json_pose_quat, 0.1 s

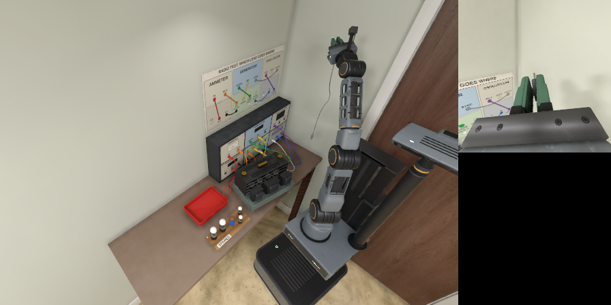R -175 -366 736, -48 -85 22, -81 52 25, 10. Base. Camera 773 238 1039, -41 -61 -68, -84 55 1
{"arm": {"position": [-0.175, -0.366, 0.736], "rotation": [0.719, 0.384, -0.494, 0.303], "gripper": 0.010}, "base": [0.000, 0.000, 0.000]}

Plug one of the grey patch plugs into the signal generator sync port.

{"arm": {"position": [-0.197, -0.370, 0.714], "rotation": [0.712, 0.399, -0.515, 0.263], "gripper": 0.000}}
